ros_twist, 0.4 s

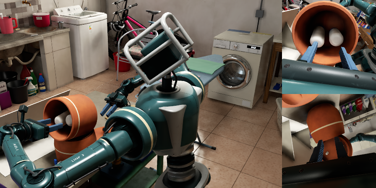R 413 -86 165, -1 93 -38, -99 5 15, 30. L 420 227 258, 0 -97 -23, -100 0 2, 59. Base. Camera -447 901 865, 50 -76 -41, -84 -55 0

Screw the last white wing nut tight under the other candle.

right_twist: {linear: {x: 0.019, y: -0.083, z: -0.040}, angular: {x: -0.49, y: -0.95, z: 0.53}}
right_gripper: {position: 0.034}
left_twist: {linear: {x: 0.027, y: 0.002, z: -0.009}, angular: {x: 0.01, y: 1.20, z: 0.29}}
left_gripper: {position: 0.059}
cmd_vel: {linear: {x: 0.000, y: 0.000}, angular: {z: 0.000}}
